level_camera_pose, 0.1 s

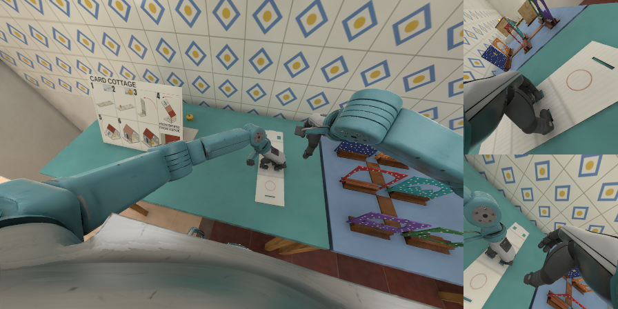R 225 363 296, 0 100 0, 24 0 97, 66, tips 15 7 125, 21 87 126, 4 87 125. L 176 591 343, 0 100 0, -100 0 9, 15, tips 16 -22 106, 18 -61 108, 6 -44 74. Base. Head 14 55. Camera 1437, 0 82 58, 100 0 0
R556591324500600500524500597066t500500500i500500500m500500500 L544648336500600500400500509015t500500500i500500500m500500500 B500500500 E500500

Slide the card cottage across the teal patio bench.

Rt499499500 L541649333500600500400500494000t501496499i501504498m500500497
